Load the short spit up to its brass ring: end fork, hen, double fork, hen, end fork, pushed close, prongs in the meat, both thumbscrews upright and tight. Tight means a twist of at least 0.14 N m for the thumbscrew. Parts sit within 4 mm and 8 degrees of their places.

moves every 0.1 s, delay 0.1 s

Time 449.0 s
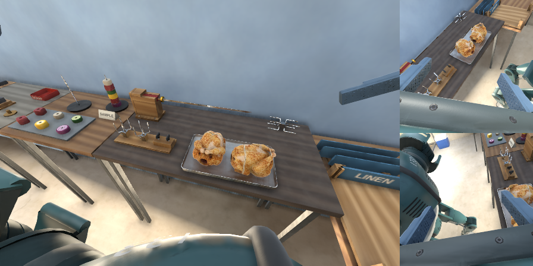C542 R550527286412546512516505599110e628557238 L428514303575557534518532407110e373537235

hold
B505500499
B517498495
B533496490
B546495487
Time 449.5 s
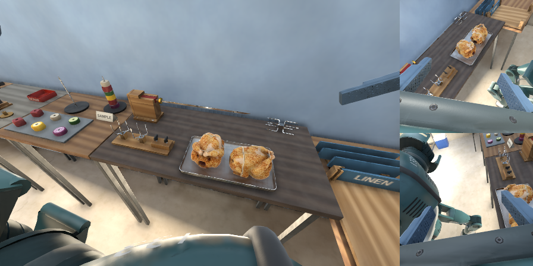C541 R550527286412546512516504599110e627557238 L428514303575556534518533407110e373537234

B553494485
B552494486
B544495488
B532497491
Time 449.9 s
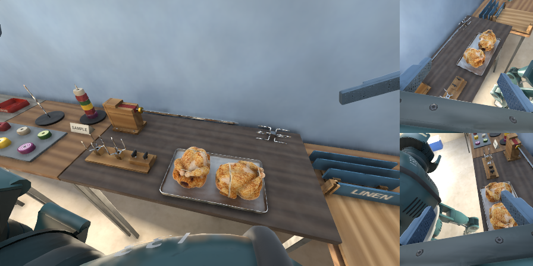C542 R550527286412546512516505599110e626557236 L428514303575557534518532407110e372537232

B515499495
hold
hold
hold
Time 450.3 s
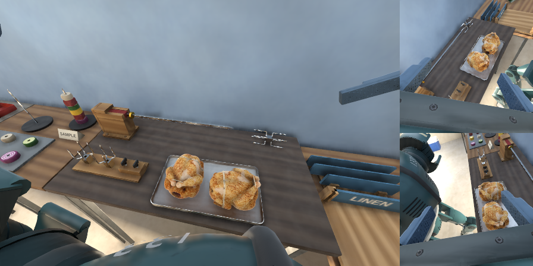C542 R550527286412546512516505599110e628557238 L428514303575557534517532407110e373537235

hold
hold
hold
R503503504500501500460 L497505501500499500470
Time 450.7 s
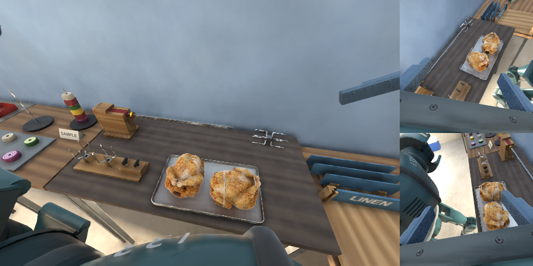C542 R550527286412546512516505599110e628557238 L428514303575557534518532407110e373537235

R507506510500503500460 L495511504499499499500
R514511518500505500460 L490520507498498498500
R520516525501507500460 L486528510497497498500
R525521532501508500460 L481536512497495498500
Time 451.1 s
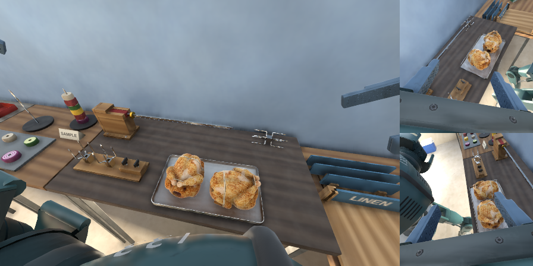C542 R554530292413546517521504598084e628558237 L425520306576556535520530407082e373539233

R528523537501510499460 L479541514496494497500
R529524539501510499460 L478543514496495497500
R530524539501510499464 L477543515496495497500
R531525539501511500500 L477544515496494497500
